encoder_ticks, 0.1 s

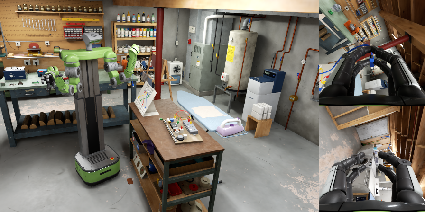R joints 41 -8 96 55 39 -72 22, 581 -540 566, 90 -42 -11, 0 -24 97, 30, tips 18 -23 147, 18 23 147, -18 23 147, -18 -23 147. L joints 7 33 75 51 -14 143 -71, 257 374 700, -85 52 -7, 20 44 87, 0, tips 19 3 146, 18 -6 146, -18 -10 146, -18 11 146. Torso joints 759. Base. Camera 2270 -885 1091, -72 57 -39, 61 79 4
2519,1962,3145,2676,2492,1225,2296,30,18,-23,147,18,23,147,-18,23,147,-18,-23,147,2131,2419,2902,2627,1884,3678,1240,0,19,3,146,18,-6,146,-18,-10,146,-18,11,146,759,0,0,2048

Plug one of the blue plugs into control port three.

2519,1957,3149,2681,2494,1222,2297,30,18,-23,147,18,23,147,-18,23,147,-18,-23,147,2134,2415,2907,2628,1890,3674,1241,0,19,-27,125,18,36,114,-18,31,116,-18,-30,116,759,9,-4,2049
